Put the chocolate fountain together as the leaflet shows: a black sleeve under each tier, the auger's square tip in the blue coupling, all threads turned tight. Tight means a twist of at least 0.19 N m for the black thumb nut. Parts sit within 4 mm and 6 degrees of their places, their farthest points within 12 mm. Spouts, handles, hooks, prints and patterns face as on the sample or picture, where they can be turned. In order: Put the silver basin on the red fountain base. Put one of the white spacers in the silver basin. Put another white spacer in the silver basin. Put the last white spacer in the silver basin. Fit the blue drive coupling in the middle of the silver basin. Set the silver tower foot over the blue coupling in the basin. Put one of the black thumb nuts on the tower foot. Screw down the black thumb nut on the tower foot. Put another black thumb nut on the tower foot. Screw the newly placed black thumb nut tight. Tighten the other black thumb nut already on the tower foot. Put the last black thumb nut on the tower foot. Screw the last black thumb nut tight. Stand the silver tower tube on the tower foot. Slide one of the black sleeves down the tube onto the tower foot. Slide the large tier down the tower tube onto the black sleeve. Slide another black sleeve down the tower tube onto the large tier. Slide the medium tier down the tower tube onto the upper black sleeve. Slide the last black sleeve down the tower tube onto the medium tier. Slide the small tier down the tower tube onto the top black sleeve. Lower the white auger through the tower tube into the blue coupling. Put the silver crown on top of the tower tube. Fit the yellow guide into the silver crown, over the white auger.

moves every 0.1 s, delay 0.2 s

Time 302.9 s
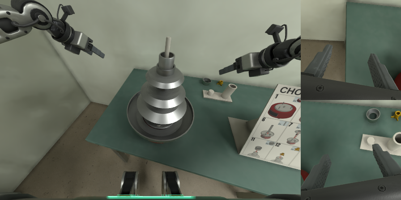C549 R589564343494577564600501509074e629531246 L438555366527576559591500458064e385522273 E500549

R529517509497517500500
R518512506498511500500
R509506503499506500500
hold
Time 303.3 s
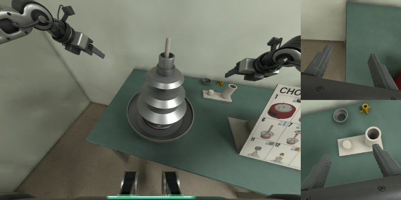C549 R604574348513580559597500478074e628532250 L438555366527576559591500458064e385522273 E500549

hold
hold
B500500504
B500500518
B500500536
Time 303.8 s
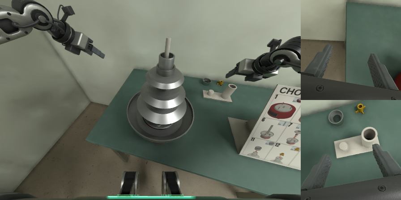C549 R606575349515580558597500474074e628532251 L437555366527576559591500458064e385522273 E500549

R498499501 L498500500 B500500551
L498500499 B500500560
B500500561
R500500500 B500500554
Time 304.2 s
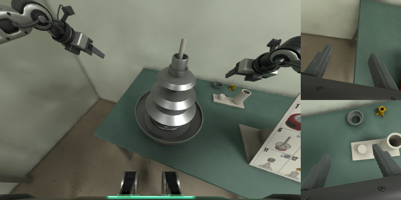C549 R605575349515580558597500475074e629532248 L437555366527576559591500458064e387522275 E500549

B500500541
B500500523
R501500499 L501500501
R502500498 L502500501
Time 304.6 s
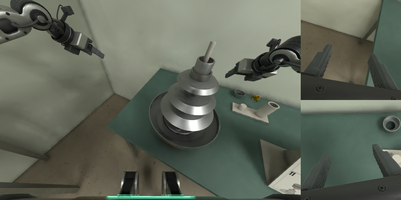C549 R605575349515580558597500474074e628533251 L437555366527576559591500458064e386522273 E500549

hold
R500500500
hold
hold
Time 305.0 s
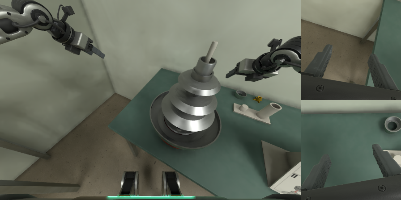C549 R606575348515580558597500474074e628532251 L438555366527576559591500458064e385522273 E500549

hold
R507504502499504500500
R515509504499509500500
R524515507498514501500
R533520509497519501500
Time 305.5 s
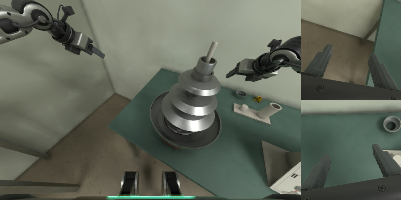C549 R608576349517581557596500470074e628533252 L438555366527576559591500458064e385522273 E500549

R541525512497525502500
R546529513497528502500
R547530512496529502500
R545530512497528503500
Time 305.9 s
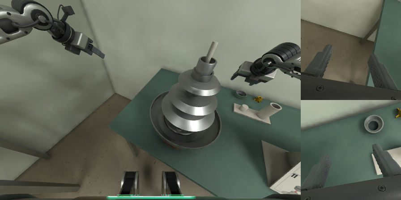C549 R623585354531583546582501443074e625535258 L438555366527576559591500458064e385522273 E500549

R538530511498523502500
R530530510499516501500
R520527508499509501500
R512521505
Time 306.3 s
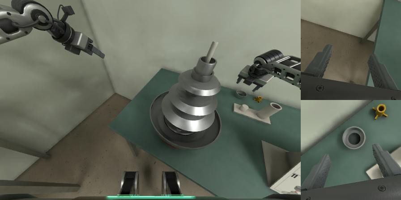C549 R640598358542586528556500417074e618540270 L437555366527576559591500458064e385522273 E500549

R505511503
R502503501501500499500
R500500500
R500500500500500500500
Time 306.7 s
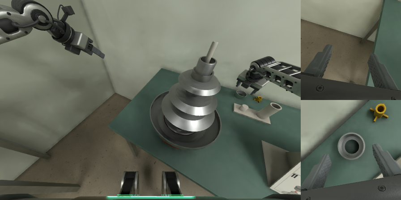C549 R645605360543587525551500414074e613544276 L437555366527576559591500458064e385522273 E500549

hold
hold
R503509503
R507518505
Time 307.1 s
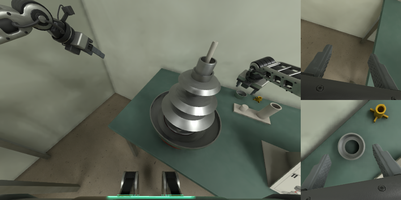C549 R645606360543587525551500414074e613544276 L437555366527576559591500458064e385522273 E500549

R509524507
R509523507
R507520505
R506516504
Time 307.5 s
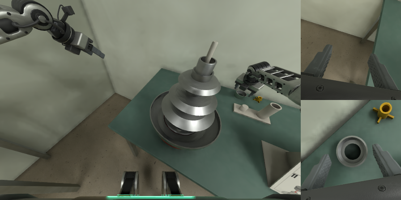C549 R648613363543587525551500414074e609547280 L437555366527576559591500458064e385522273 E500549

R504509503
hold
hold
hold
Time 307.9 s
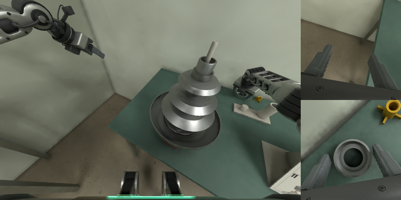C549 R650619364543587525551500414074e601551286 L438555366527576559591500458064e385522273 E500549

R500500500500500500496
hold
R500500500500500500496
hold
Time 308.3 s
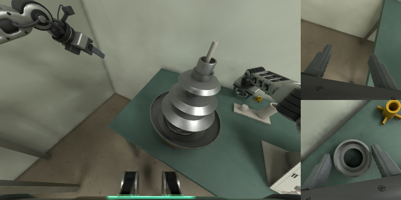C549 R650619364543587525551500414070e601551286 L438555366527576559591500458064e385522273 E500549

R500500500500500500496
hold
R500500500500500500496
hold
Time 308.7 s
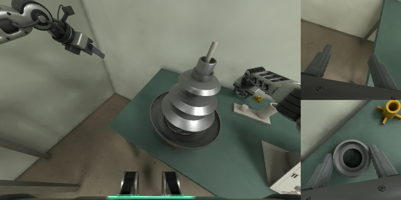C549 R650619364543587525551500414062e601551286 L438555366527576559591500458064e385522273 E500549

R500500500500500500496
hold
R500494500
R500483500
R499468500500499500500
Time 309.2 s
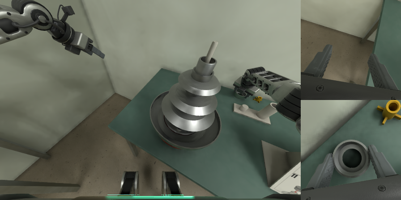C549 R650619364543587525551500414060e601551286 L438555366527576559591500458064e385522273 E500549

R495455502500497500500
R490447505500494500500
R485443508500490500500
R481442508500487500500
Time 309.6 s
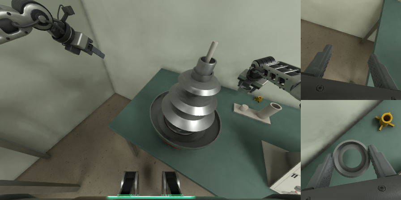C549 R649604365542587527554500416060e608545281 L437555366527576559591500458064e385522273 E500549

R478442507500485500500
R474445503500482500500e512476487
R468448497500478501500e515479483
R462453490500474501500
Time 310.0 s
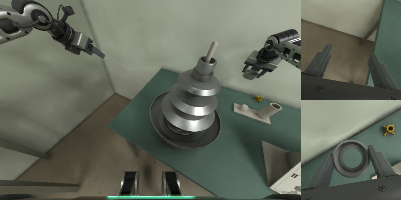C549 R640579368536586535570500428060e614535277 L437555366527576559591500458064e385522273 E500549

R456459484500471500500
R453464480500469500500
R452467479500467500500
R452467478500467501500
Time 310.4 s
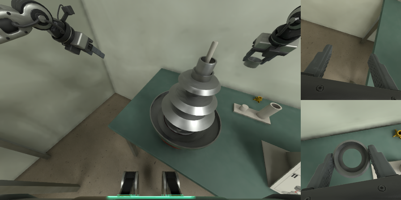C549 R623560362520586546592500461060e620528269 L438555366527576559591500458064e385522273 E500549

R451467477499467501500
R451467476499467500500
R451468476500468500500
R451468475500468501500
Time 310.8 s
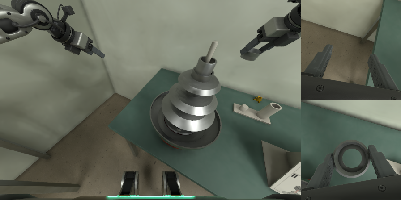C549 R603545353496587550600500508060e624526262 L438555366527576559591500458064e385522273 E500549

R451467475499467501500
R451467475499467500500
R451467475500467501500
R452467474500467501500e488485517
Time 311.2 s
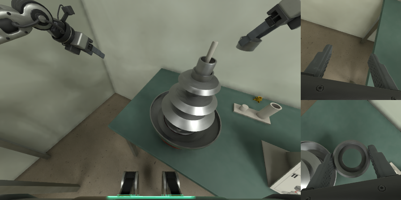C549 R582531342474587542585499553060e623523263 L438555366527576559591500458064e385522273 E500549

R453467473500467501500
R453467473500468500500
R453467473500468500500
R455469472499469500500
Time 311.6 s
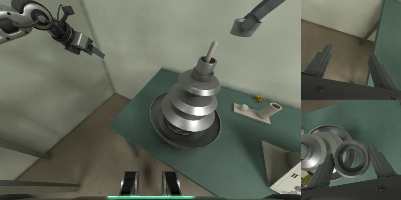C549 R562517330457587525550500587060e618517270 L437555366527576559591500458064e385522273 E500549

R459475471499472500500e478480517
R466483472500478501500e487481506
R474493474500486501500
R481507477500493501500
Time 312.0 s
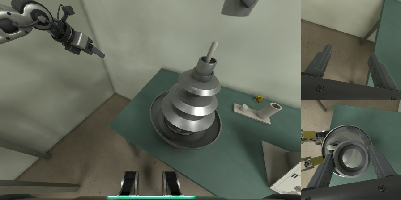C549 R544506318451587504509500600060e608509279 L438555366527576559591500458064e385522273 E500549

R487520479
R492527484
R496530491
R499529498
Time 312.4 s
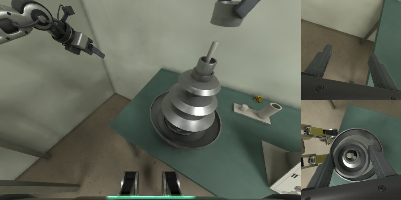C549 R536510308450587500499500600060e609509279 L438555366527576559591500458064e385522273 E500549

R500525500
R501518500
hold
R500501500
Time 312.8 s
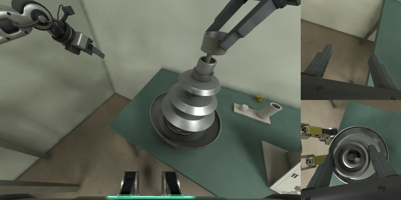C549 R535522307450586500499500600060e613515276 L437555366527576559591500458064e385522273 E500549

hold
hold
R499504500500500499500
R498509500
R499512500
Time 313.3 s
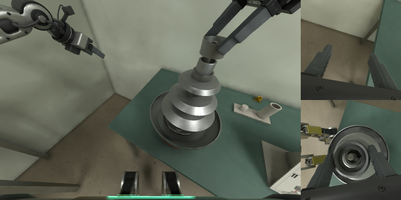C549 R535523307450587500499500600060e613516276 L437555366527576559591500458064e385522273 E500549

R500512500
R500511500
R500509500
hold
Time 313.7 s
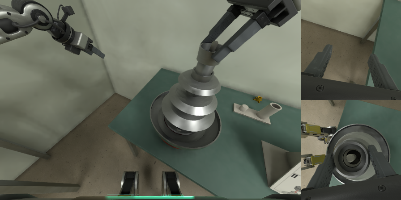C549 R535528307451587500499500600060e614518275 L437555366527576559591500458064e385522273 E500549

R500502500
R500501500
hold
R500501500500500500510
hold
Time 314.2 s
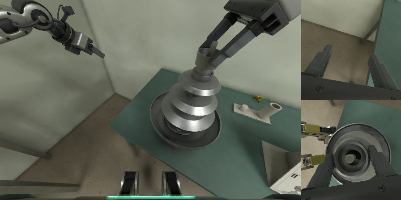C549 R535530307450587500499500600060e615519275 L438555366527576559591500458064e385522273 E500549

hold
hold
R501498500
R506491500
R511482500
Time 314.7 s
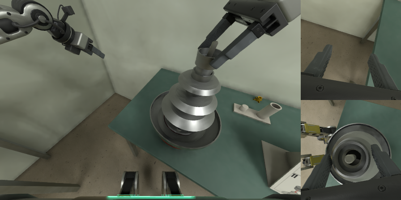C549 R535530307450587500499500600070e615520275 L438555366527576559591500458064e385522273 E500549

R516477500500501500500
R519477500500503500500
R523487501500508500500
R527500501500513500500
